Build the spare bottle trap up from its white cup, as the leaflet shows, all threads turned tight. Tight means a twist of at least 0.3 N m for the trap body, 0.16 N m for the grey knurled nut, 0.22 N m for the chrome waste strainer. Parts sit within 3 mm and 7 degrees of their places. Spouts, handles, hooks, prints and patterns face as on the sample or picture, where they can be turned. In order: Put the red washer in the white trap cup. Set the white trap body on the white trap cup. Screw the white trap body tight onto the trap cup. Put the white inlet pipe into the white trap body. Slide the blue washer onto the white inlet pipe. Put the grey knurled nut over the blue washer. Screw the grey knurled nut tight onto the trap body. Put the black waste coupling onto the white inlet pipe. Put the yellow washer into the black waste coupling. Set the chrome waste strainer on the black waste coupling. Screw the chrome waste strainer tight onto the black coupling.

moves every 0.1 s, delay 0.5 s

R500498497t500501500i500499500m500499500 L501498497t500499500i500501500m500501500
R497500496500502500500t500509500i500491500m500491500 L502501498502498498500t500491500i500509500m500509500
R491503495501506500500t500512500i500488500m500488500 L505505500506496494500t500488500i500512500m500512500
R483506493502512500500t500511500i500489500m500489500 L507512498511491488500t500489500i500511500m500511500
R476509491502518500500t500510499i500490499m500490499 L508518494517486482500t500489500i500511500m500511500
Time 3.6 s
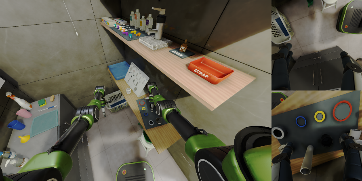C548 R541708385500600500490500599126t500425646i512574647m488574647e547622321 L423708373500600500510500401126t500575645i512426647m488426647e433620310

R472510489502523499500t500511500i500489500m500489500 L506522484521482477500t500489500i500511500m500511500
R471509488502526499500t500511500i500489500m500489500 L502524472523479474500t500497500i500500499m500500499
R472508486502527499500t500504500i500497500m500497500 L500523460524477473500t500491501i500507501m500507501
R475507485501527500500t500515500i500489500m500489500 L501522452523475473500t500497500i500503500m500503500
R478505482501528500500t500502500i500499500m500499500 L506519449523473473500i500505500m500505500
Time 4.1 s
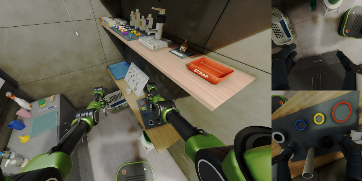C548 R536710384500600501500499600104t500439646i512560647m488560647e546624319 L425712373510599509518507402105t500562646i512440647m488440647e431628303

R482504479500528500500t500514499i500489500m500489500 L512516450523473473500t500499500i500501500m500501500
R484503474500528500500t500497500i500501500m500501500 L520513455523472474500t500485499i500511500m500511500
R487503470500528500500 L527509461523472475500t500501500i500500499m500500499
R489503464500528501500 L534504469524472476500t500491500i500508500m500508500
R492503459500528501500 L538498474524471477500t500507500i500496500m500496500
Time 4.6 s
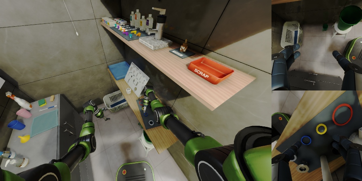C548 R526714380503600503536497593076t500454646i512547647m488547647e544632313 L426721361534582546553523419087t500552646i512448647m488448647e430653271

R495504455500527502500 L542494477524470478500t500504499i500497500m500497500
R497505453500526502500 L545491476524468479500
R499506458500523502500 L547492471520468482500
R500506466501519501500 L546496464515468485500
R500504477501513501500 L538502462508473489500
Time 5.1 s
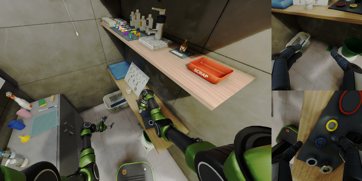C548 R520715369504600502568496573079t500452646i512547647m488547647e546646296 L437724347533550580586519453075t500546646i512454647m488454647e442661240

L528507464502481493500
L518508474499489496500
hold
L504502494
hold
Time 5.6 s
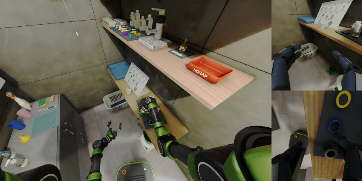C548 R519718354502600502587497549079t500451646i512548647m488548647e548656277 L453720338502522598600503497085t500551645i512450647m488450647e448659214

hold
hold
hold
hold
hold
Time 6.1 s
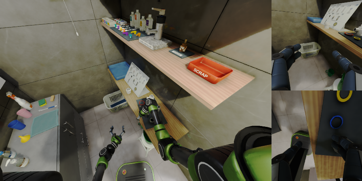C548 R519718353502600502588498547079t500451646i512548647m488548647e549657275 L458723331493523597600500507085t500551645i512450647m488450647e445657207

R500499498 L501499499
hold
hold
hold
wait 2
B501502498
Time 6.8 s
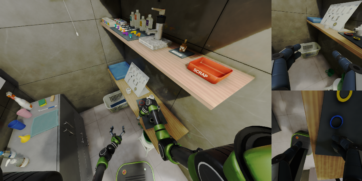C548 R519718353502600502588498547079t500451646i512548647m488548647e549657275 L458722331493523597600500507085t500551645i512450647m488450647e445657207

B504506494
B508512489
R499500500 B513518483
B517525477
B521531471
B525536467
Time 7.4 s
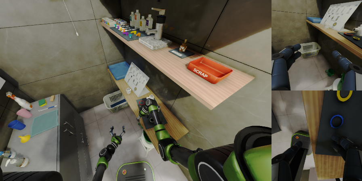C548 R519718353502600502588498547079t500451646i512548647m488548647e548657275 L458722331494523597600500507085t500551645i512450647m488450647e444657207

B529540462
B532544458
B535547454
B537550450
B539553447
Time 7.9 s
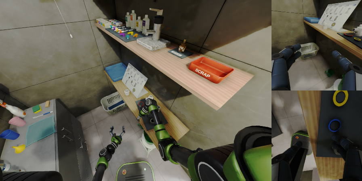C548 R519718353502600502588498547079t500451646i512548647m488548647e547657276 L458722331493523597600500507085t500551645i512450647m488450647e442657209

B541556446
B543558445
B543559443
B543559442
B543559443
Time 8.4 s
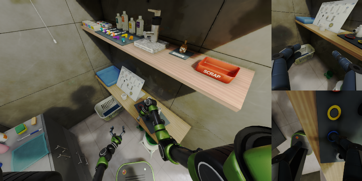C548 R519718353502600502588498547079t500451646i512548647m488548647e547657276 L458722331493523597600500507085t500551645i512450647m488450647e441657210

B543558444
B542556445
B540554447
B538551450
B535548454
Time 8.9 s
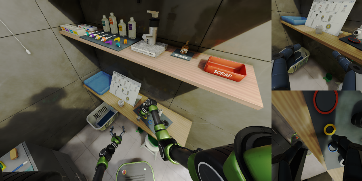C548 R519718353502600502588497547079t500451646i512548647m488548647e547657276 L458722331494523597600500507085t500551645i512450647m488450647e442657210

B532544457
B528540461
B525536466
B521531471
B518525476
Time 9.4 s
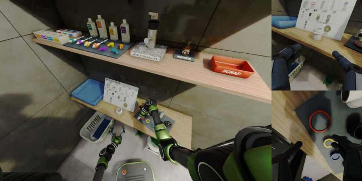C548 R520718353502600502588497547079t500451646i512548647m488548647e548657276 L459722331494523597600500507085t500551645i512450647m488450647e443657209

B513519482
B509513488
L502499498 B505507493
hold
hold
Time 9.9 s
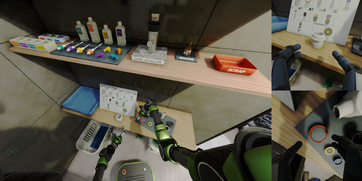C548 R520718352502600502588497547079t500451646i512548647m488548647e549657275 L459722331494523597600500507085t500551645i512450647m488450647e444657207

hold
hold
hold
hold
R501506499
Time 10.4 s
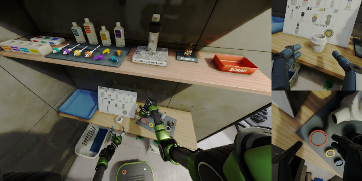C548 R520718352502600502588498547079t500451646i512548647m488548647e550657274 L458722330494523597600500507085t500551645i512450647m488450647e445657206

R503512497
R505519496
R505521497
R504522498
R503520499500500500500
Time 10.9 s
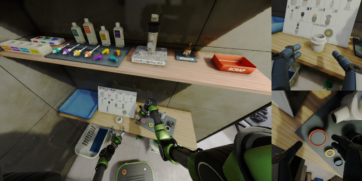C548 R519718353502600502588498547079t500451646i512548647m488548647e549657275 L458722331494523597600500507085t500551645i512450647m488450647e445657206

R502514499
hold
R500502499
hold
hold
